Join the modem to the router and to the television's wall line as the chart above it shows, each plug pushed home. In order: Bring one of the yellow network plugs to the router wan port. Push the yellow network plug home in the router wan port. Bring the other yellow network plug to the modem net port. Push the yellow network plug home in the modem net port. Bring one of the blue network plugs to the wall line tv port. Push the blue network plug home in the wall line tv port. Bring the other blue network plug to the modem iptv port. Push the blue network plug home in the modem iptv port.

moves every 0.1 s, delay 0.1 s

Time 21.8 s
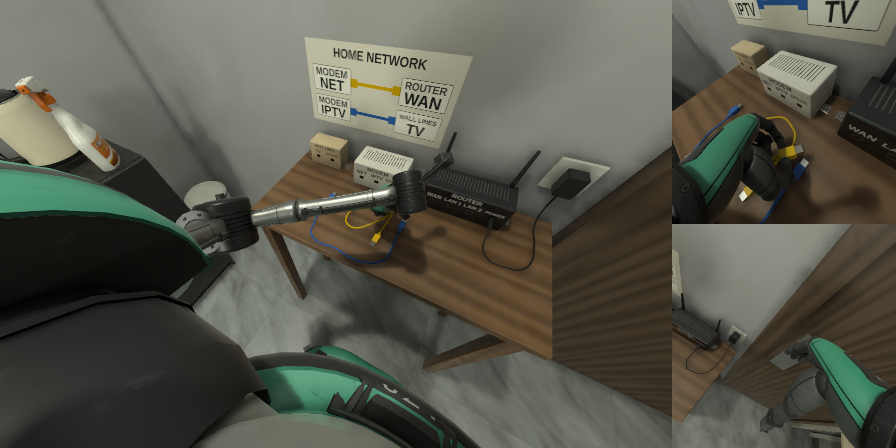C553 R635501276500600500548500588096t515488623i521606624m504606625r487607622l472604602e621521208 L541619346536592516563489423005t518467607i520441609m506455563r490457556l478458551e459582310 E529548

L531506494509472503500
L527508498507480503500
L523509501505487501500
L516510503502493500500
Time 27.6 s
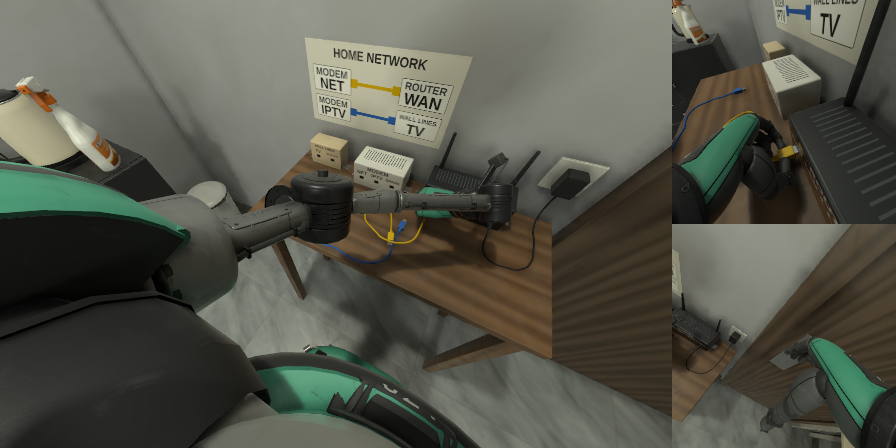C553 R635501276500600500548500588096t515488623i521606624m504606625r487607622l472604602e621521208 L562624356523589539586500450005t516467607i518441609m506455563r490457556l478458551e492565309 E529548

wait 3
L501500502t501491496i502511494
L501500501t500499500i500501500
L500500500t500501500i500499500
L499500498t500502500i500498500
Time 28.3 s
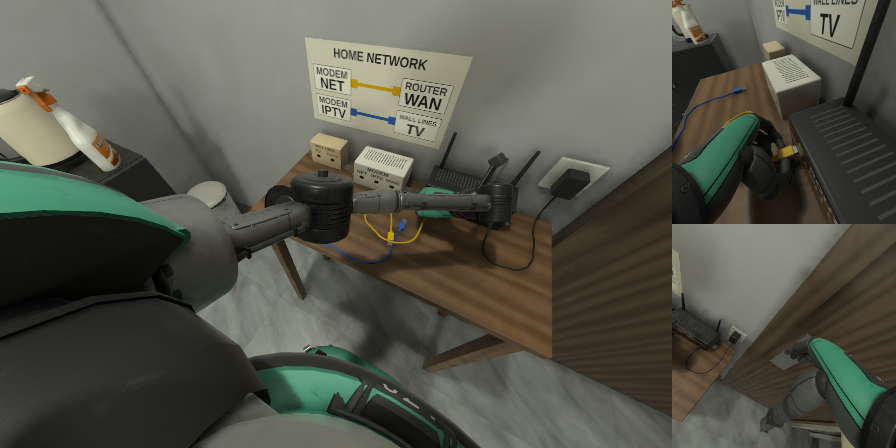C553 R635501276500600500548500588096t515488623i521606624m504606625r487607622l472604602e621521208 L562624356523589539586500450005t516467607i518440609m506455563r490457556l478458551e492566309 E529548

L497501494t500503500i500498500
L495501490t500503500i500498499
L494500489500499500500i500497500
L495500490t500501500i500498500
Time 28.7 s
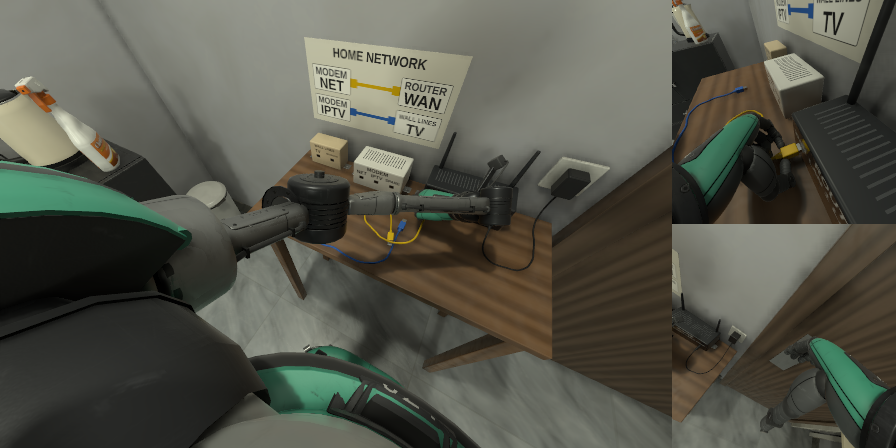C553 R635501276500600500548500588096t515488623i521606624m504606625r487607622l472604602e621521208 L561624353523589539586500450010t516471607i518437609m506455563r490457556l478458551e489567309 E529548

L497501494500499500500t501499500i500498500m500501504r500502503l501502502
Li500499499m500502507r500501503l500501503
L499500499m500502507r500502506l501502506
Li500500499m500500506r500500504l500501504
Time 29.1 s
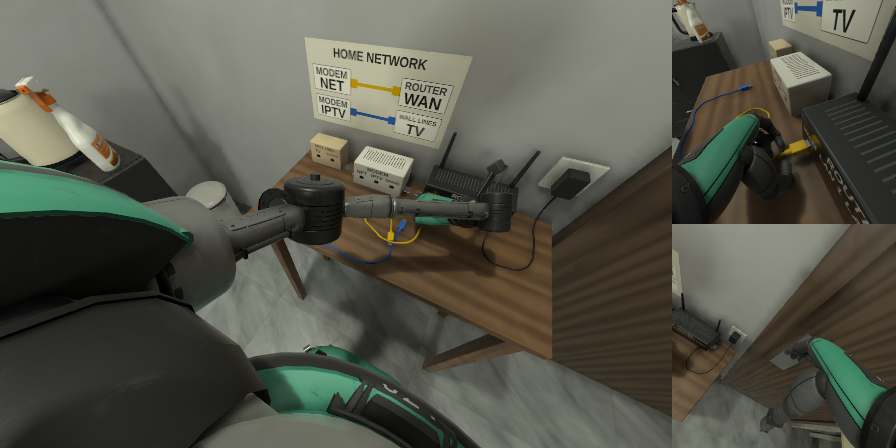C553 R635501276500600500548500588096t515488623i521606624m504606625r487607622l472604602e621521208 L560624351523589540587500451010t517470607i518435608m506456568r490458559l478459553e489568310 E529548

Lm500500505r500501503
Lr500500502l500500502
Lt501498500i500503500r500501504l501501503
Lt500495500i500505500
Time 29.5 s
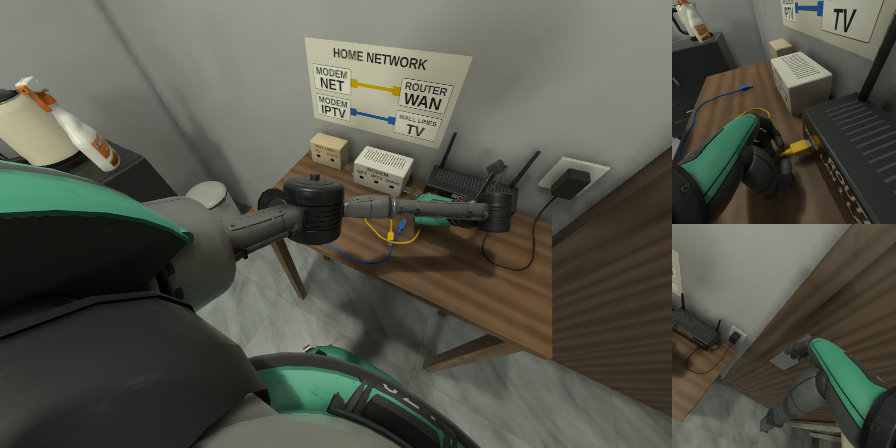C553 R635501276500600500548500588096t515488623i521606624m504606625r487607622l472604602e621521208 L559624351523589539587500451009t517470607i518436608m506457574r490459564l479461558e488568310 E529548

L501500501
Li500505500
L500499500i500505500
Lt500499500i500505500
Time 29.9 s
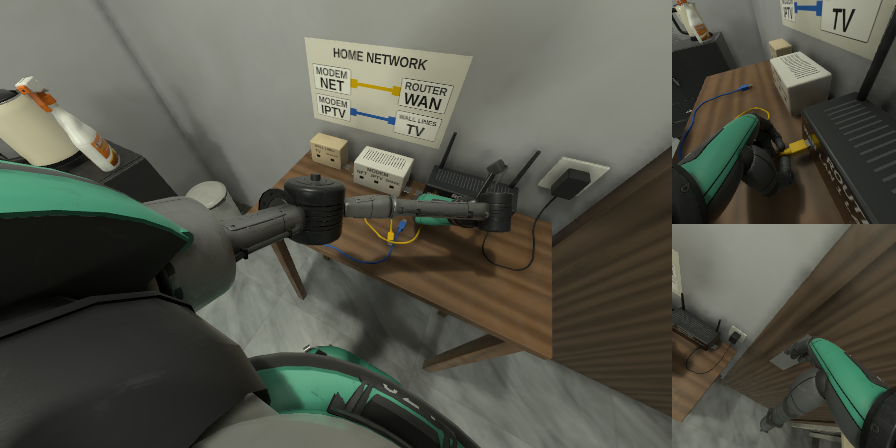C553 R635501276500600500548500588096t515488623i521606624m504606625r487607622l472604602e621521208 L560624351523589539587500451001t517465607i518441608m506457574r490460566l479461560e489568310 E529548

Lt501498500i501505500
Lt501497500i501505500
Lt500497500i500501500
Lt500500499
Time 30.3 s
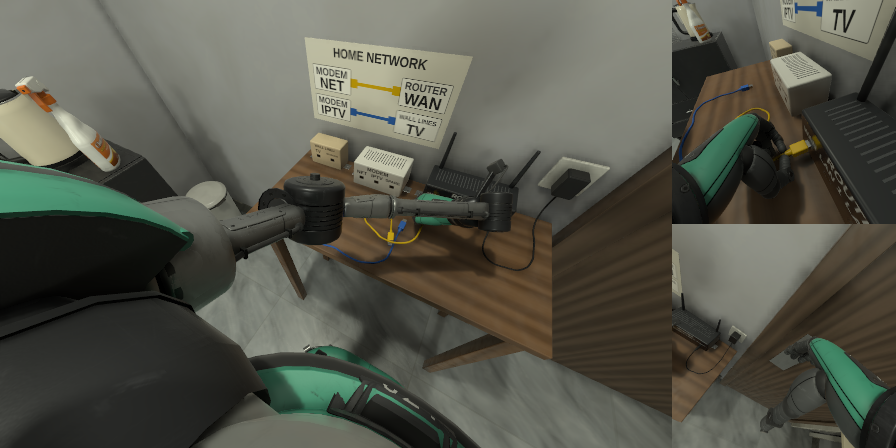C553 R635501276500600500548500588096t515488623i521606624m504606625r487607622l472604602e621521208 L560624351523589539587500451000t518463607i519446609m506457574r490460566l479461560e489568310 E529548

Lt500497497i501505497r500500499l500500499
Li501506497m500500498r500500498l500499498
Lm500500497r500500497l500500498
Lt501496498i501506497m500500497r500500497l500500498
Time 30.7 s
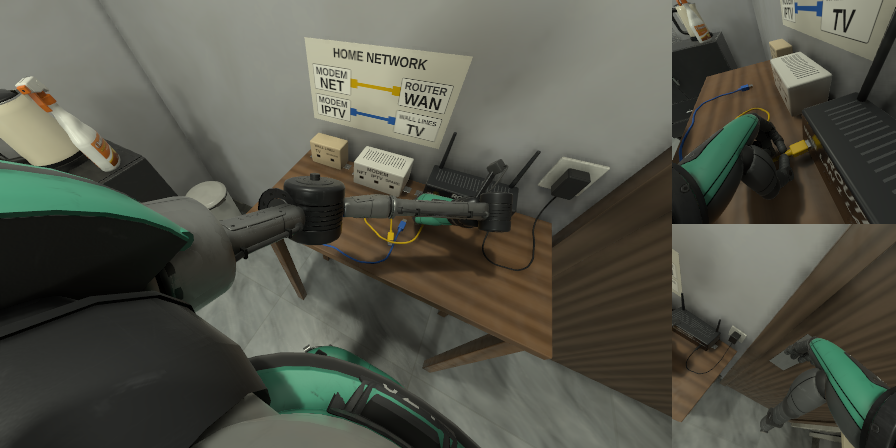C553 R635501276500600500548500588096t515488623i521606624m504606625r487607622l472604602e621521208 L560624351523589539587500451000t517463606i519446608m506457573r490460565l479461558e489568310 E529548

L501500501i501506497m500500497r500500497l500500497
L502500503t501495497m500500497
L503499505t501494497i502507496m500500497r500499498l501499498
L505498507
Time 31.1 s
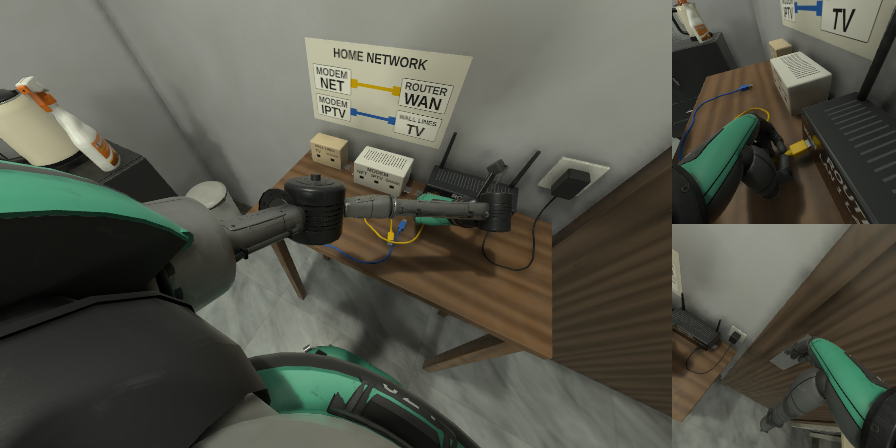C553 R635501276500600500548500588096t515488623i521606624m504606625r487607622l472604602e621521208 L560624351522589539587500451000t517463606i519446608m506457569r490460561l478461555e489568309 E529548

L506498510t502493497i502509495m500500497r500499498l500499498
L507498512
L508498511t502492497i499511493m500500497r500499497l500499498
L510497510
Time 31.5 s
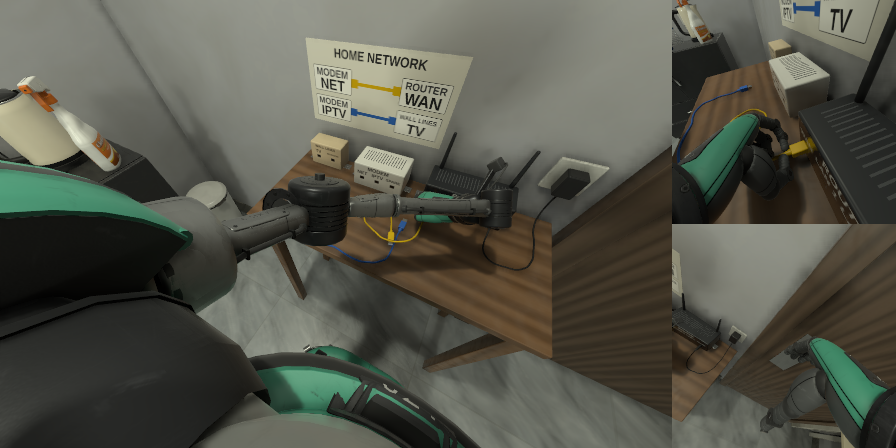C553 R635500276500600500548500588096t515488623i521606624m504606625r487607622l472604602e622521208 L561625353521590539588500452000t517464605i524446609m506456566r490459559l478460553e492567309 E529548

L509497509
L507497505t502491496m500499498r499499498l500499499
L504498502
L503498500
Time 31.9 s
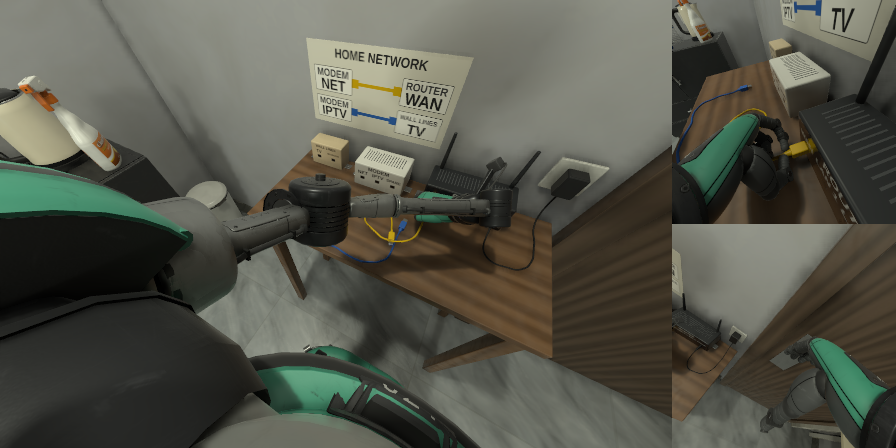C553 R635500276500600500548500588096t515488623i521606624m504606625r487607622l472604602e622521208 L561624353522589539587500452000t517463606i524446609m506456563r490458557l478458552e491568309 E529548

L502498499
L503498499
hold
hold
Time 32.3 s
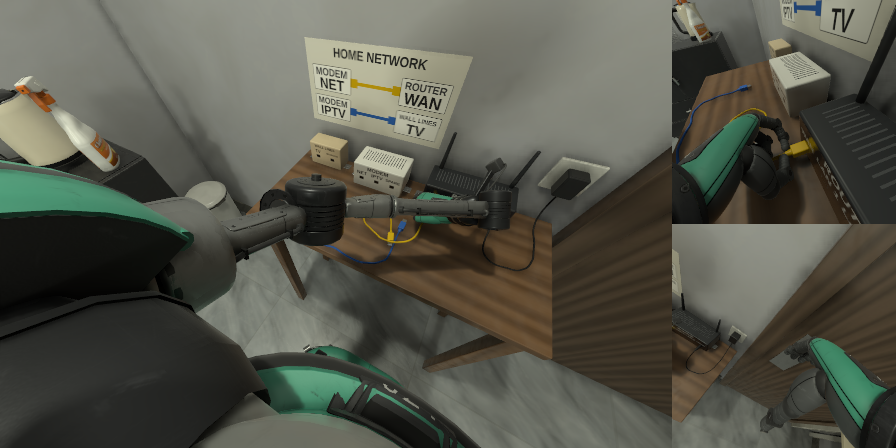C553 R635501276500600500548500588096t515488623i521606624m504606625r487607622l472604602e621521208 L560624352522589539587500451000t517463606i524446610m506455563r490457556l478458551e490568309 E529548

Lt501493496i497510493m500500501
Lt500503500i495498497m500501505r500500502l500500501
L503498500t499513501i492485499m500500506r500502507l501501504
Lt498515501i491481498m500502508r500502505l501502505
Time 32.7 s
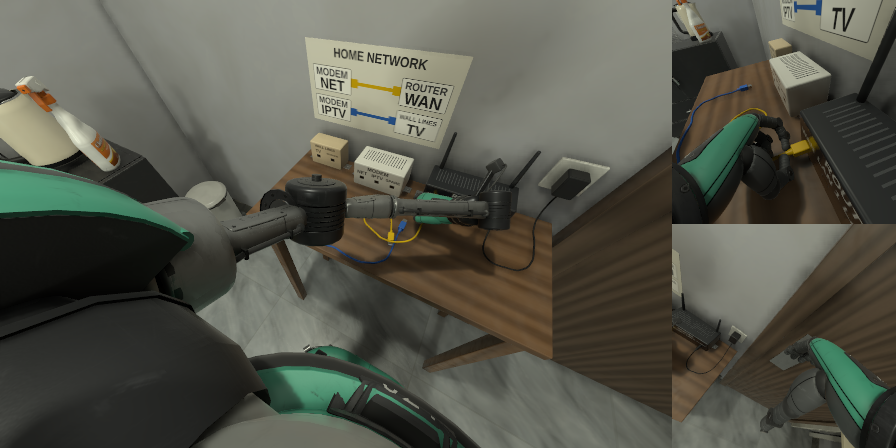C553 R635501276500600500548500588096t515488623i521606624m504606625r487607622l472604602e621521208 L561624352523589539587500451003t518466606i521441608m506456567r490458559l478458553e490568309 E529548

Lt499513501i495483499m500500507r500501503
Lt499508501i498492499r500500502
Lt500504500l500500502
Lr500500502
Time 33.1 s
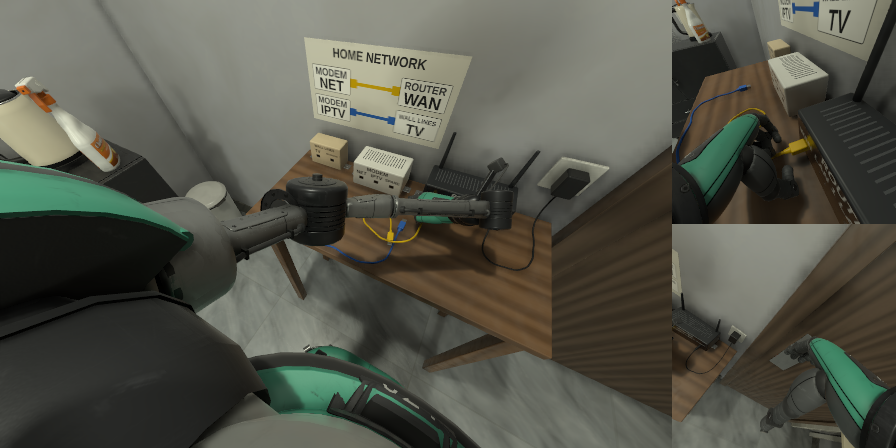C553 R635501276500600500548500588096t515488623i521606624m504606625r487607622l472604602e621521208 L561624352523589539587500451025t516480607i516425607m506456574r490459563l478460557e490568309 E529548

L500499499i500501500r500500502l500500502
L499498499r500500502
L498494498
L498489497l500501501
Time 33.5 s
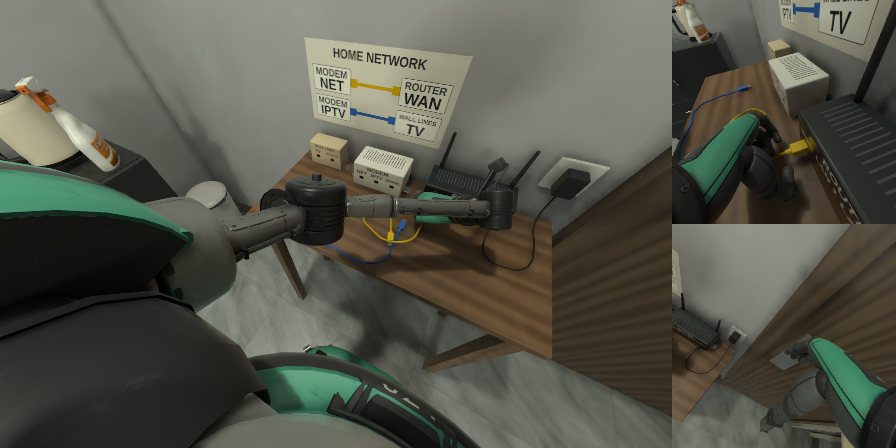C553 R635501276500600500548500588096t515488623i521606624m504606625r487607622l472604602e621521208 L560623351522589539587500451025t517481607i516426607m506456574r490459565l478460559e489568310 E529548

L497484495499502500500e493494509
L495481493498505500500l501501501
L491481492495511500500l501500500
L488484491492518499500
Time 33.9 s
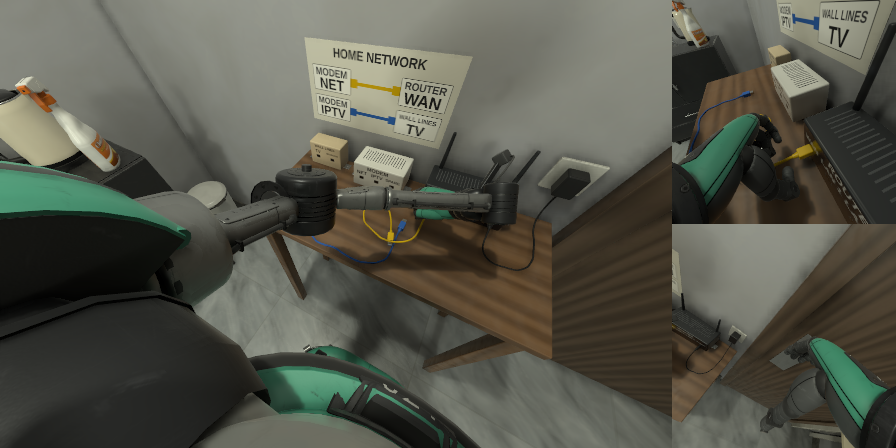C553 R635501276500600500548500588096t515488623i521606624m504606625r487607622l472604602e621521208 L558616349526590534583498444025t517481607i516426607m506456574r490459566l479461560e483566315 E529548

L485488491490525499500
L483493490488531499500e450494520
L483495490487534500500e450491517
L484496491488535501500e453490513
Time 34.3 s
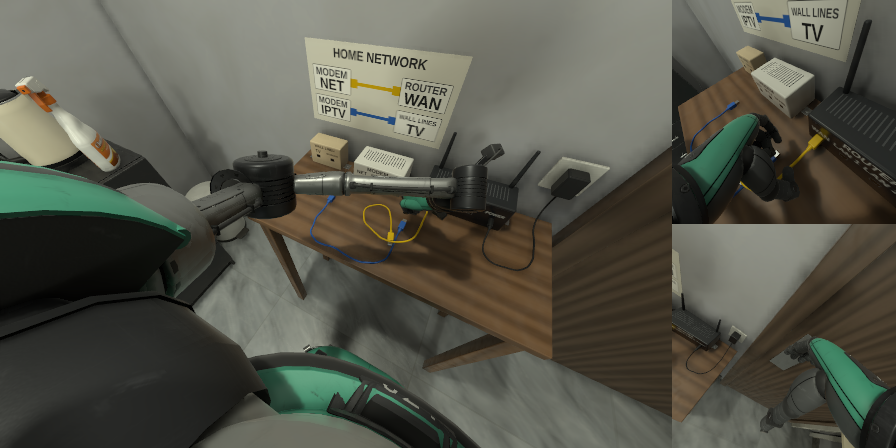C553 R635501276500600500548500588096t515488623i521606624m504606625r487607622l472604602e621521208 L551612343535594502547484413025t517481607i516426607m506456574r490459566l479461560e463564323 E529548

L485497493489536503500e459490509
L486498495490537504500e464489506
L487498496492537504500e469488504
L487499497494537503500
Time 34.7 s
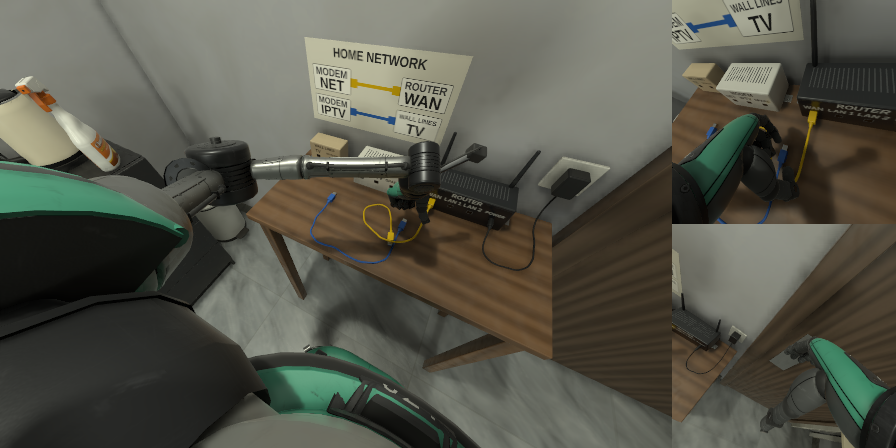C553 R635501276500600500548500588096t515488623i521606624m504606625r487607622l472604602e621521208 L545612340525594477505475403025t517481607i516426607m506456574r490459566l479461560e448559325 E529548

L488499497496537503500
L489499498498537502500
L489500499500536501500
L490500500501536500500
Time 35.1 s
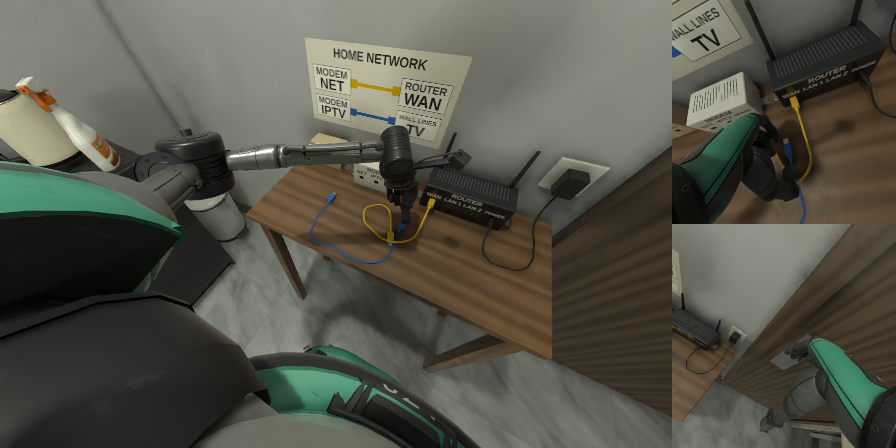C553 R635501276500600500548500588096t515488623i521606624m504606625r487607622l472604602e621521208 L540612338506593465456471415025t517481607i516426607m506456574r490459566l479461560e440556326 E529548

L491500502502537498500e487493500
L492501504503537496500e488494500
L492503505503537493500
L493505506502537492500
